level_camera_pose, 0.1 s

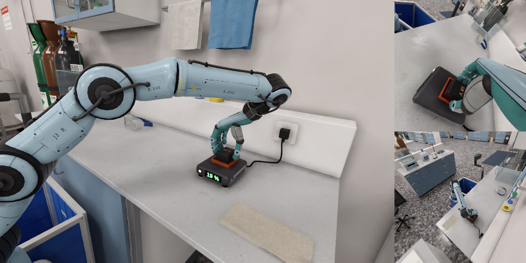R 115 287 613, 0 100 0, -80 0 60, 56, tips 18 17 148, 25 92 149, 5 91 150, -15 91 145, -33 90 130. Camera 366, 2 33 94, 100 -5 0
R529572403500600500420500560056t500500500i500500500m500500500r500500500l500500500

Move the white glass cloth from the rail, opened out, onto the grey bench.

R529572403500600500420500560067t500495500i500506500m500506500r500507500l500511500
